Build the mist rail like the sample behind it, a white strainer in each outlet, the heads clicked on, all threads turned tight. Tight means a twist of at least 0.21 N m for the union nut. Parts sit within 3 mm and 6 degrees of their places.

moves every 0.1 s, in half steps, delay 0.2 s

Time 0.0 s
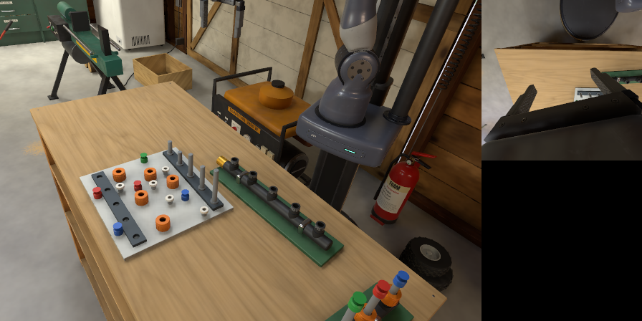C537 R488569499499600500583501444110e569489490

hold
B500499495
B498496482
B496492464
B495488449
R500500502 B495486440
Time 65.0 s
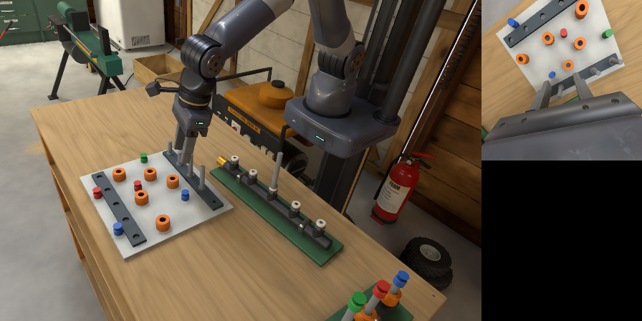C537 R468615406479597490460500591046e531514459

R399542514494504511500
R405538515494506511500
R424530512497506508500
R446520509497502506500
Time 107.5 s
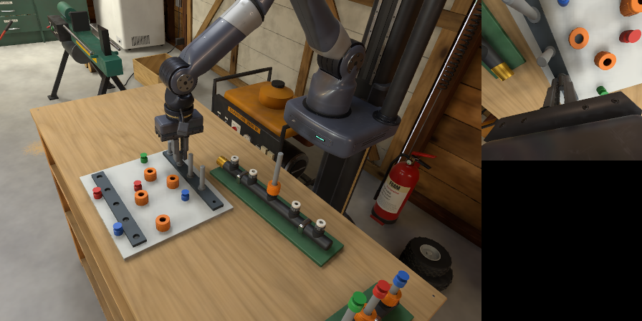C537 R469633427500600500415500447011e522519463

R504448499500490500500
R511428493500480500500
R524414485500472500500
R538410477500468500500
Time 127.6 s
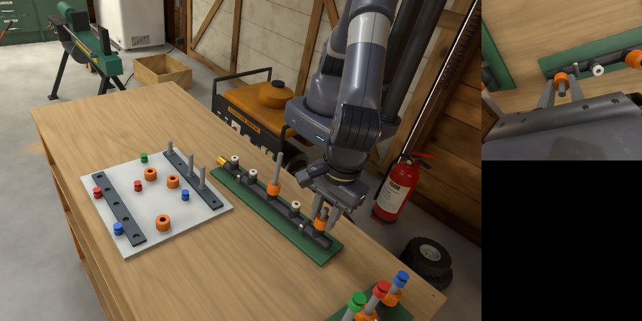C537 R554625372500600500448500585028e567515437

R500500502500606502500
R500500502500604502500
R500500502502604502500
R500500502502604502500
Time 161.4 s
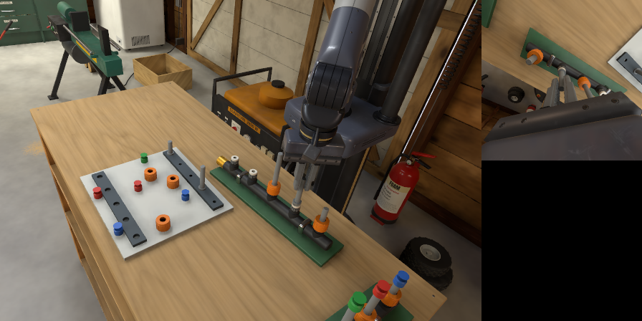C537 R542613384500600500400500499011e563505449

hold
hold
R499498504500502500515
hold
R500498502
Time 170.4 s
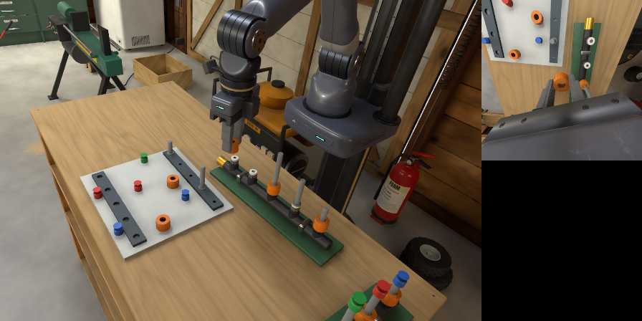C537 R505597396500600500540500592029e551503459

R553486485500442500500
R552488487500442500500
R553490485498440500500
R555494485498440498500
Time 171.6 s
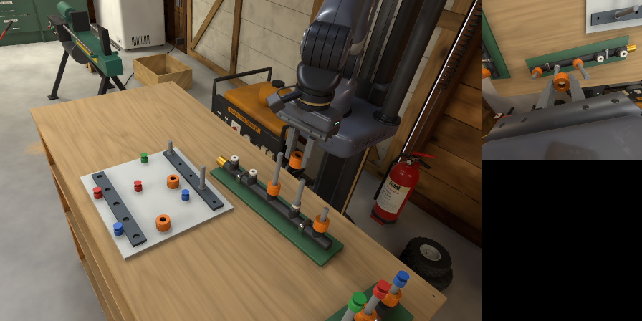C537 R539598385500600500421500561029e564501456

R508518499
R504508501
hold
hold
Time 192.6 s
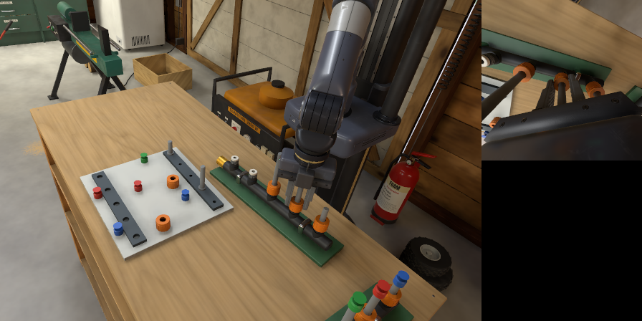C537 R542626385500600500590500456029e561510444

R500502502500612500500
R500502502502612500500
R500502502502610500500
R500502502502612502500
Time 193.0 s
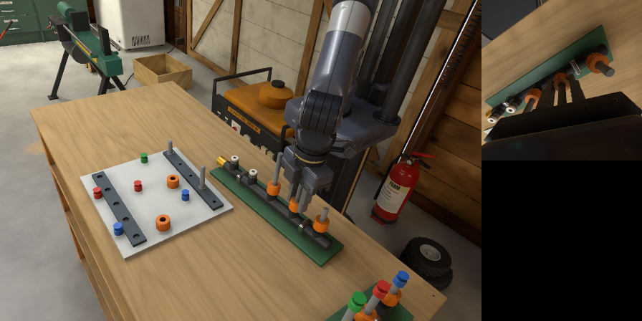C537 R542626385501600500528500404029e561510444

R500502502502612502500
R500502502502612500500
R500500502502610500500
R500502502502612500500
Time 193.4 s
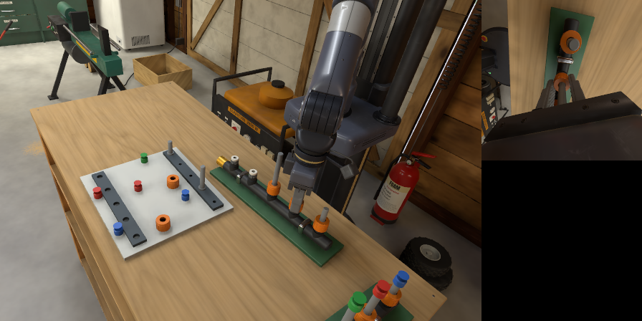C537 R542626384500600499447500415029e561510444

R500502502502612500500
R500502502502610500500
R500500502500604500500
R500500502500566500500
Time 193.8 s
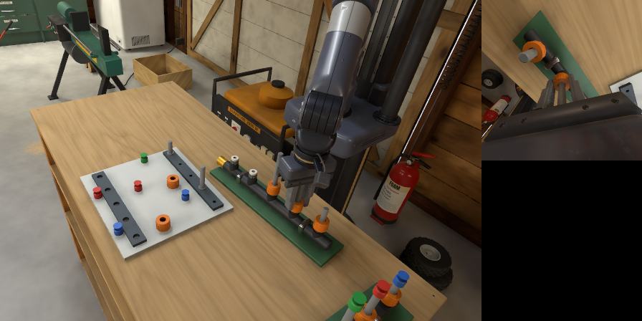C537 R542626384500600500402500482029e561510444

R500500502500524500500
hold
hold
R500500502500500500510
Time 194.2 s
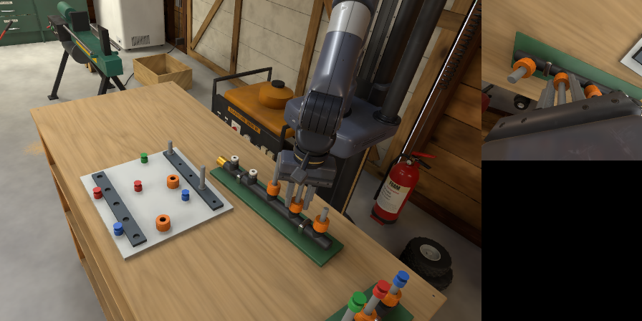C537 R542626384500600500401500512029e561510444

R500500502500500500508
hold
hold
R500498502500476500500
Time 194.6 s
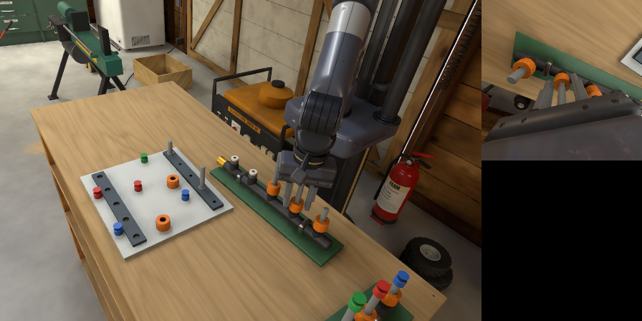C537 R542626384500600500401500512037e561510444

R500498502500436500500
R500498502500410500500
R501498504500402500500
R501498504500400498500
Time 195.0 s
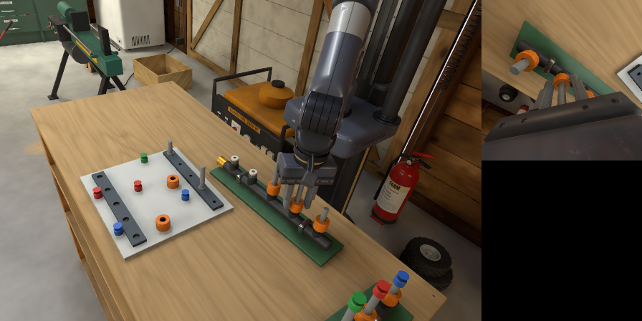C537 R542626384500600500404500471037e561510443

R500496502500400498500
R498498502498400500500
R500498502498400500500
R499498504500398498500
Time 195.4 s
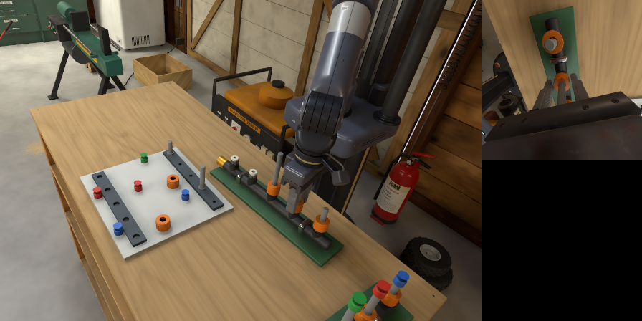C537 R542626384500600500450500414037e561510444

R500498502500398498500
R500500502500398500500
R500498502500400500500
R500498502500400500500
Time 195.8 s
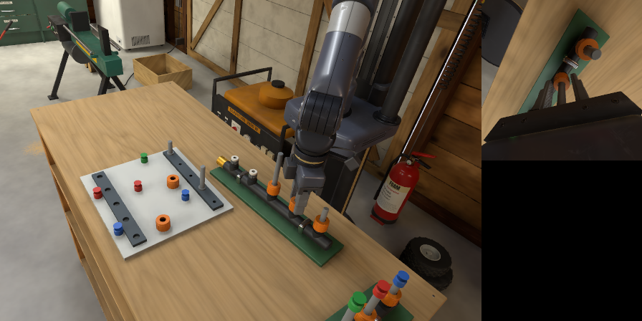C537 R542626384500600500524500403037e561510444

R500498502498400498500
R502498502500422498500
R499498504500462500500
hold
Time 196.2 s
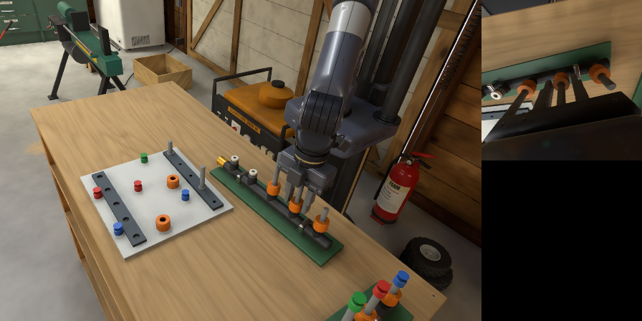C537 R542626384500600500580500440037e561510444

hold
R500500502500500500463
hold
hold
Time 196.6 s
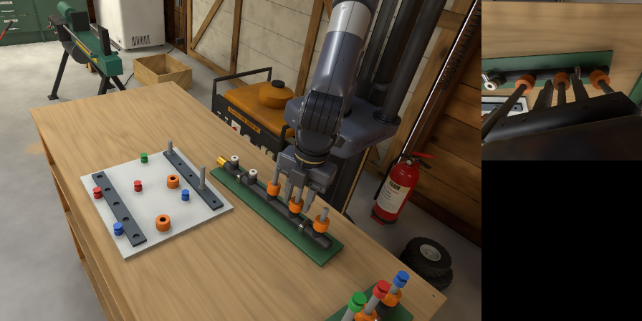C537 R542626385500600500583500444034e561510444

hold
hold
hold
R500498502500546500500
R500498502500592500500
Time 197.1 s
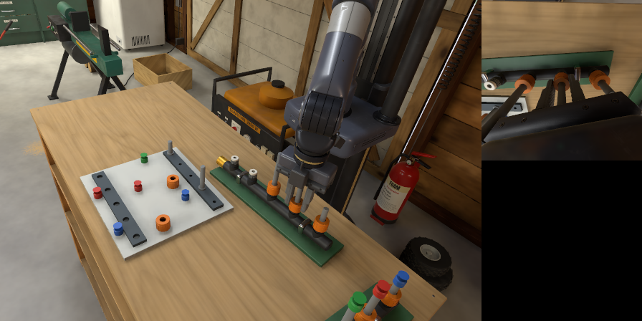C537 R542626385500600500583500444029e561510444

R500500502500608502500
R500500502500610502500
R500500502500610502500
R500500502500608502500
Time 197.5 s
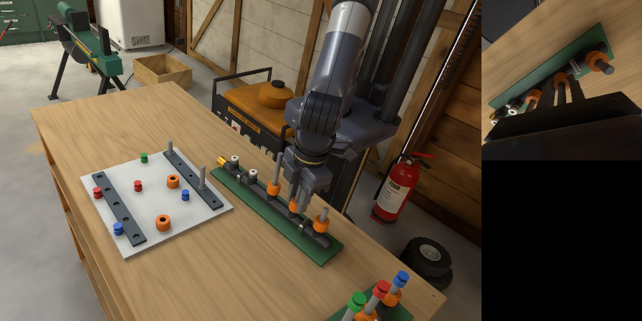C537 R542626385500600500522500403029e561510444

R500500502500598502500
R500500502500586500500
R500500502500572500500
R500500502502564500500
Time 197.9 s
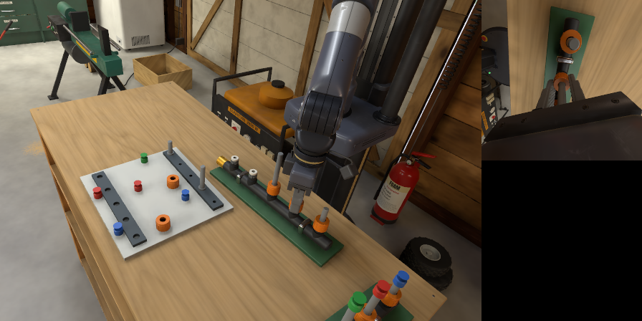C537 R542626385500600500452500412029e561510444

R500500502502560500500
R500500502500554500500
R500500502500536500500
hold
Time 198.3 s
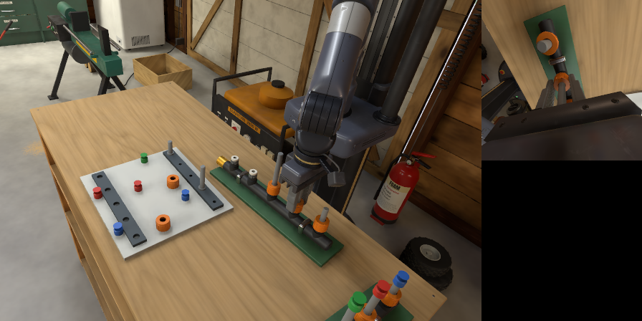C537 R542626384500600500420500439029e561510444

hold
R500500502500502500517
hold
hold
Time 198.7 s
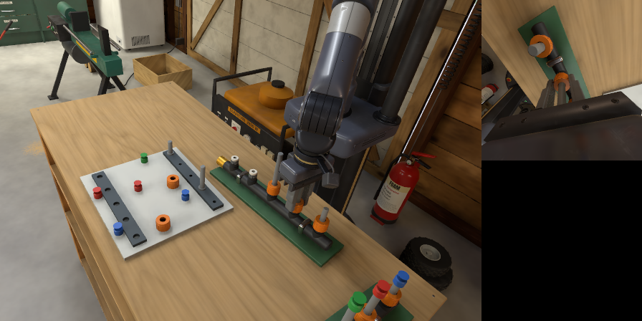C537 R542626384500600500417500444033e561511443

hold
R499496504
R499480504
R500460502
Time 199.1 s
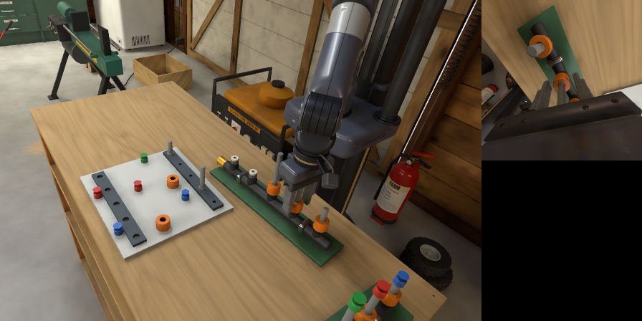C537 R542626384500600500417500445046e561511443

R500438502
R500420502
R493406505
R484402512500500500480
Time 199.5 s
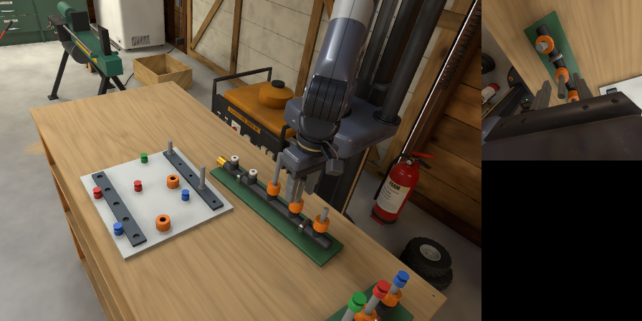C537 R542614385500600500417500445046e563505449

R459422531
R433448545
R417472557
R413490559
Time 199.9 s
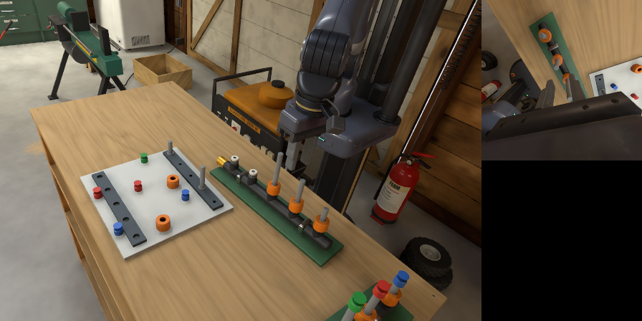C537 R533597390500600500417500445026e562500459

R411504560
R411512560
R411518560
R413522561
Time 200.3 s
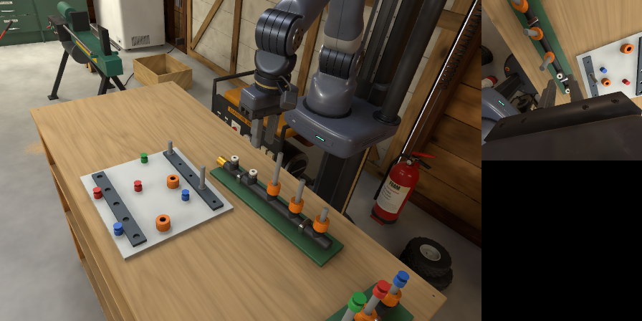C537 R514597403500600500417500445026e555499464

R415526559
R415530557
R417532557
R417536557
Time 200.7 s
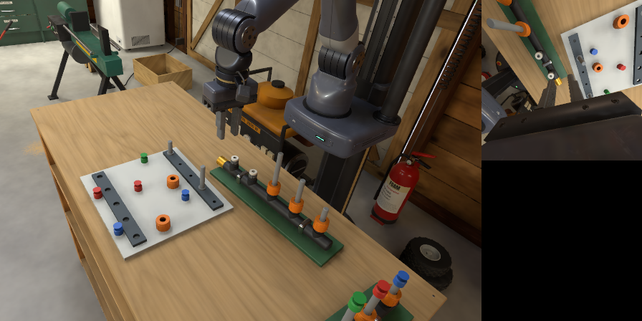C537 R495603415500600500417500445026e546501467

R420538556
R420542554
R422546554
R424550552
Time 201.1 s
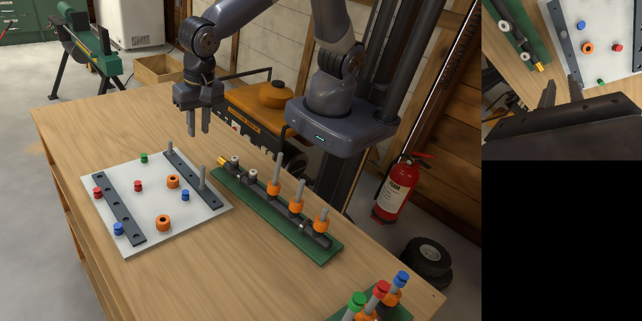C537 R477612427500600500417500445026e534507468

R437544544
R453534534
R471522522
R484514512
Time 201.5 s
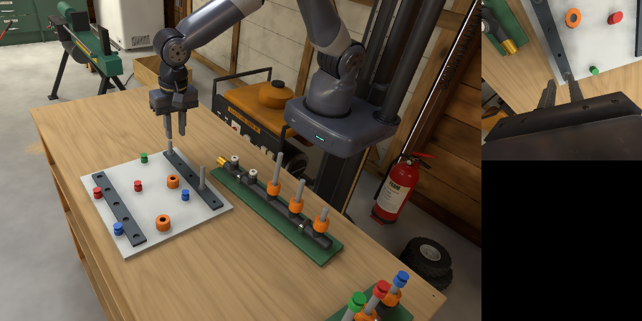C537 R463622437500600500417500445026e523515470

hold
R500500502
R502498502
hold
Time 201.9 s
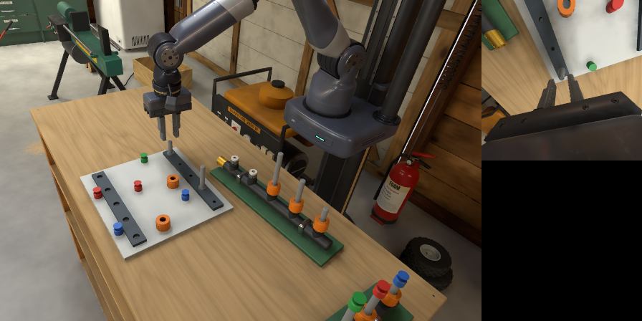C537 R460624438500600500417500445026e521516470

hold
hold
R502498500
R504498501498500500500
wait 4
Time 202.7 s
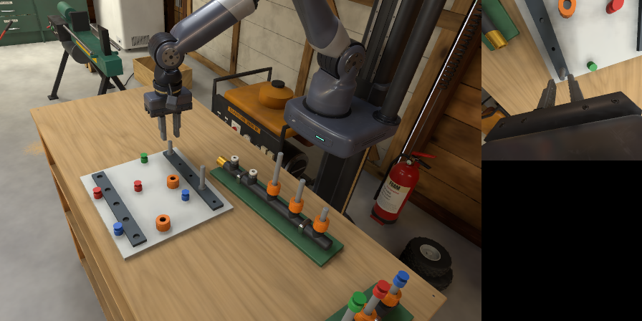C537 R461624438500600500417500445026e522516471

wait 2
R500510500
R500522502
R500530502
R502530502
R502528500
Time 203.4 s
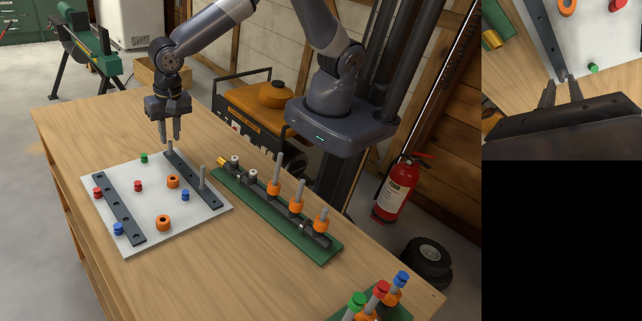C537 R460628438500600500417500445026e520518470

R502522500
R500514502
R502506502
hold
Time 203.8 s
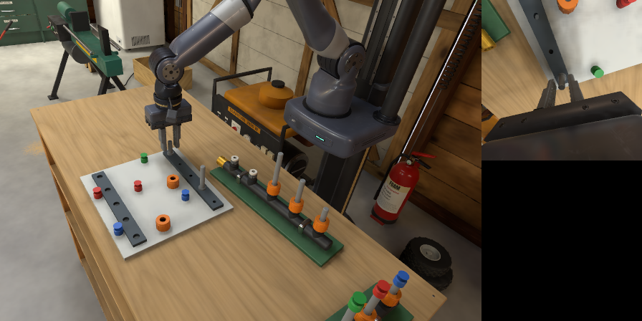C537 R460633438500600500417500445026e518521469

hold
R500498502500500500494
hold
hold
R502498500500500500494
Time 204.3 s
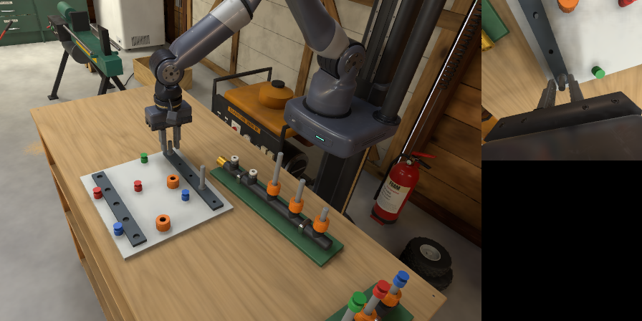C537 R460633438500600500417500445022e518521469

hold
R502498500500500500495
hold
R502498502500500500496
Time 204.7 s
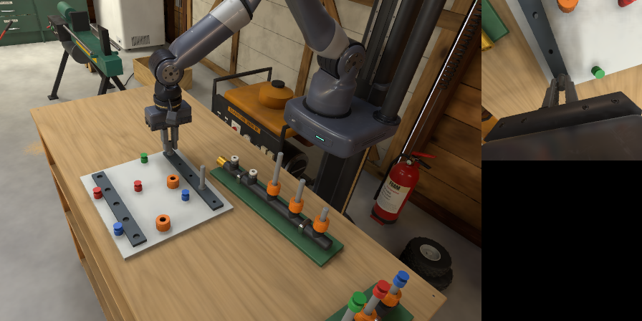C537 R460633438500600500417500445012e518521469

hold
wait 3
R502480500500504500500
R506460499500508500500
R526444489500516502500
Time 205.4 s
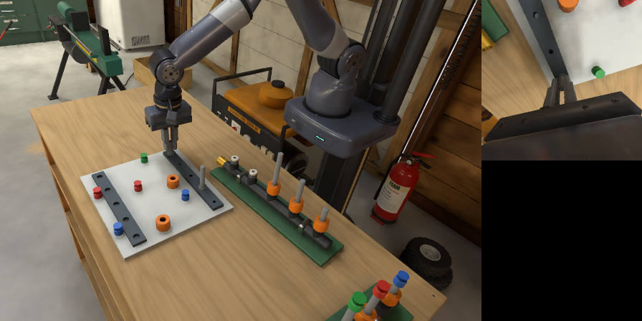C537 R461632438501600500416500446011e518520469

R550440477500524500500
R573446466500530500500
R589454458500534500500
R597464455500534500500
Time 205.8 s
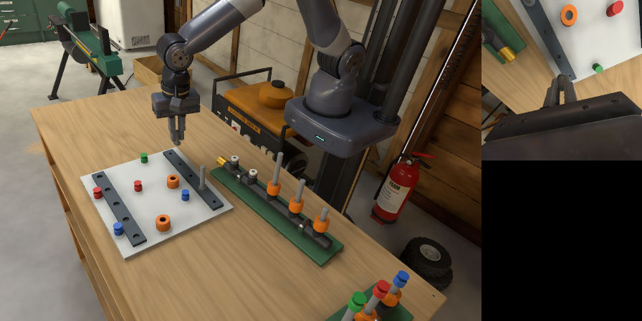C537 R470620433500600500408500461011e528511469

R599472455500534498500
R601480453500536498500
R601486453500536500500
R601496453500536500500
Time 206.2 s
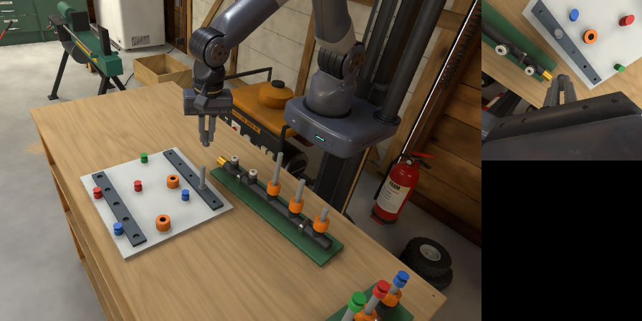C537 R492614423500600500401500486011e542503467

R597504455500534500500
R582512461500528498500
R563516470498522498500
R537516483498512500500
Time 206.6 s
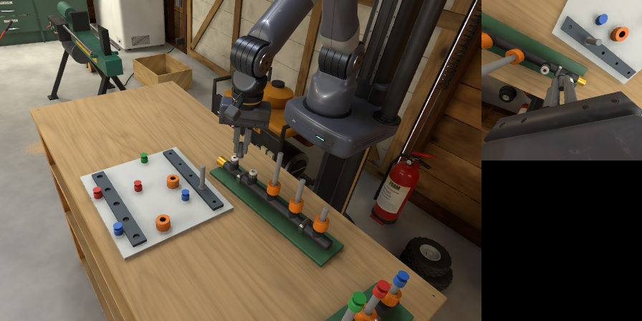C537 R512615413500600501401500510011e551501463

R521512493
R508506499
hold
hold
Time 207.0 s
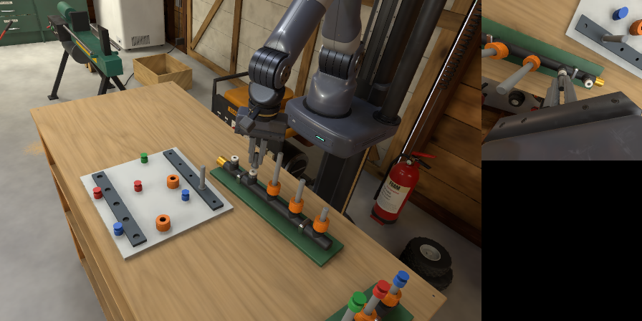C537 R518617410500600500401500516011e553501461

hold
hold
R498500502
hold
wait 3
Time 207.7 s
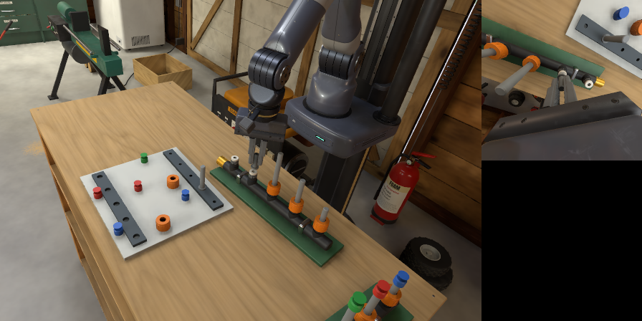C537 R518618410500600500401500516011e553501461

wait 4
R500502502
R498506502
R498512502
R500514502
R500510502
R500504502
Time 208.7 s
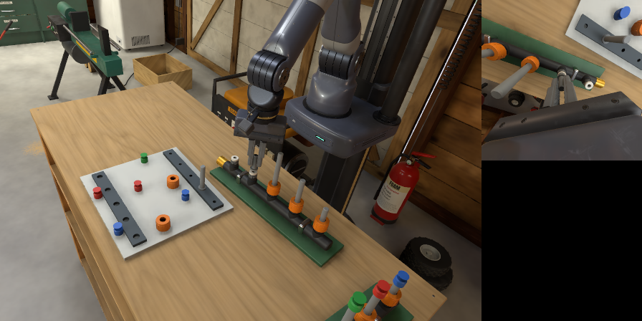C537 R517620410500600500401500516011e552502460

hold
hold
R502498502500500500515
hold
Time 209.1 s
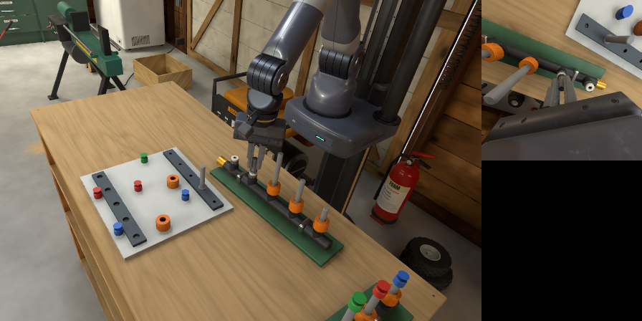C537 R517621410500600500401500516011e551503460

R500500502
hold
R500496502
R500480502
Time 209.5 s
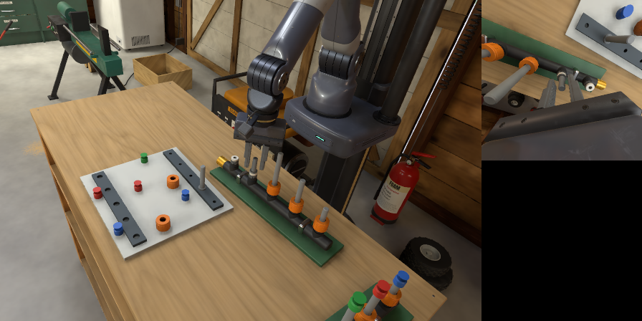C537 R517621410500600500401500516026e551503460

R500462502500498500500
R498456500500482500500
R496458499500464500500
R491466495500450500500
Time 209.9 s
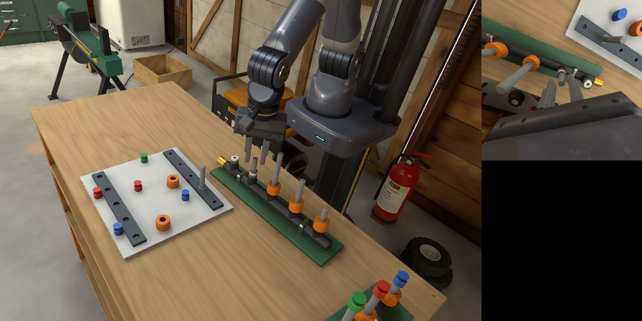C537 R517614410500600500401500510026e553500462

R482474487500444500500
R474486482500442500500
R472494482500442498500
R470498480500440498500
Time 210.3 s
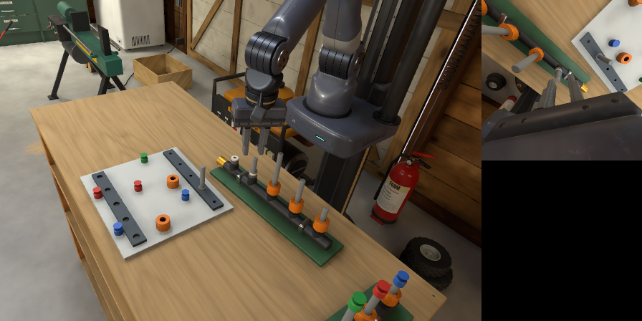C537 R514609407500600500405500470026e553500463

R470500480498440500520
R472504480498440500500
R472506480500440500500
R470508480500440500500
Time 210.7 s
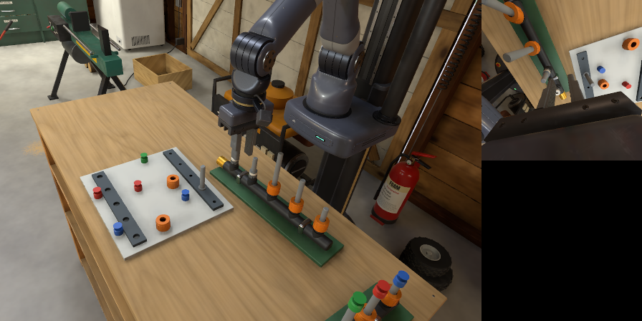C537 R507609403500600500427500431036e549504459

R470508482500442500500
R472508482498442500500
R472508480498440500500
R472510480500440500500
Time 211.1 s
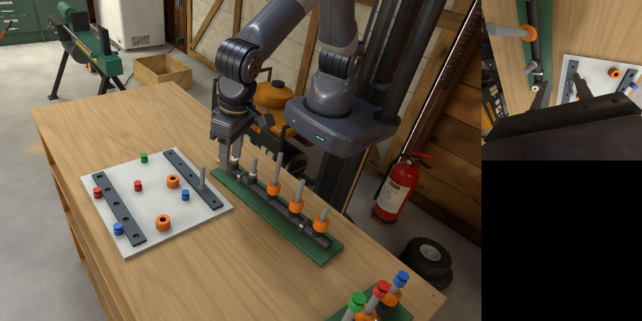C537 R501611398500600500464500407046e545508455

R472512482500440500500
R474512482498442500500
R474512482498442500500
R474512482500442500500
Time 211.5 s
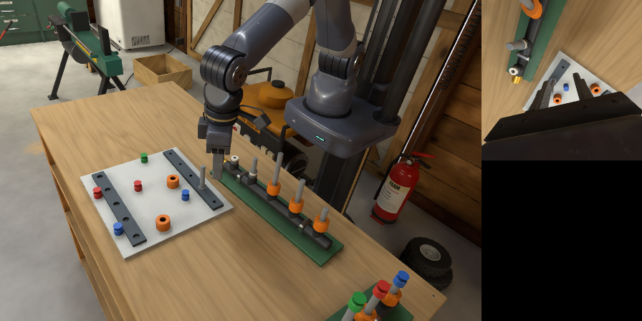C537 R495614393500600500509500400046e540514451

R472512482500440500500
R472512482498440500500
R474514482498440500500
R474514482500440500500
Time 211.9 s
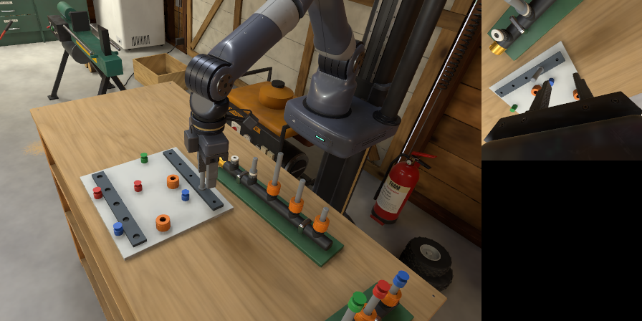C537 R489617389501600500551500414046e536520447

R474512482500442502500
R474514482498442500500
R474514482498440500500
R472514482500440500500
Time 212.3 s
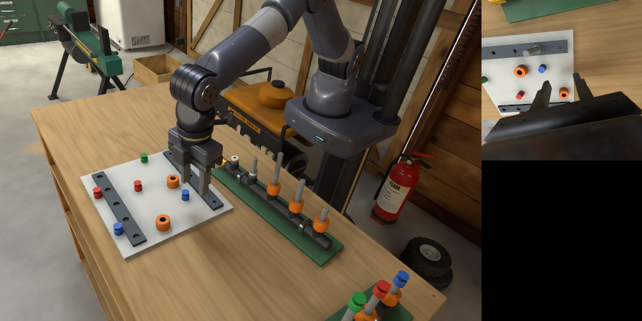C537 R483620384500600500583500445046e532527444

R474514482500440500500
R474514482498440500500
R474514482498440500500
R474516482500442502500
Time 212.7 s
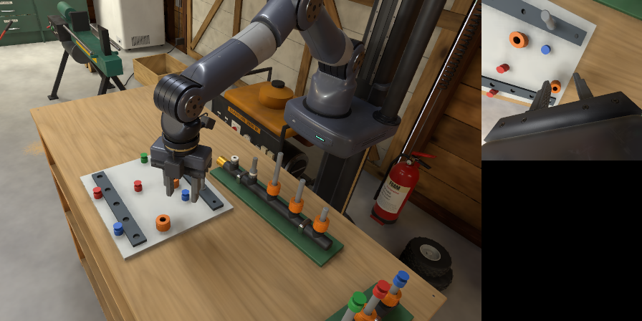C537 R477623380501600500599499487046e528535440

R474516482500442502500
R476514485500452500500
R478512487498462500500
R484510488498478500500
